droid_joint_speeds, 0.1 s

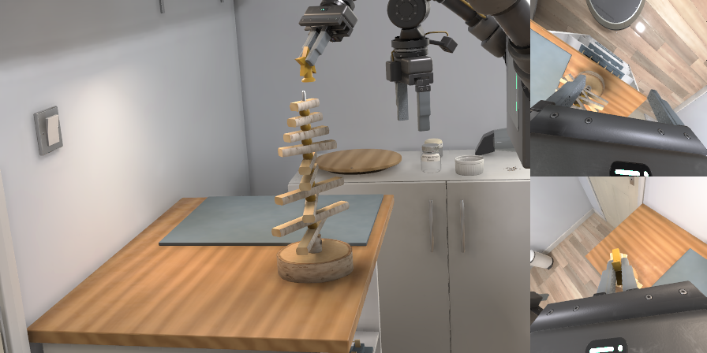R joints 130 -2 -97 83 -49 12 -43, 549 173 439, 41 57 -71, 81 -59 0, 12. L joints 146 42 -109 139 -71 42 -153, 342 259 322, 0 0 -100, -34 94 0, 110. Torso joints 742. Base. Camera 303 1804 611, 21 -95 -24, -98 -19 -8

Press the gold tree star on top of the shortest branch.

[-0.03, -0.21, -0.03, -0.28, 0.02, 0.04, -0.05, 1.00, 0.00, -0.02, 0.01, 0.00, 0.01, 0.00, 0.02, 0.00, 0.000, 0.000, 0.000, 0.00]
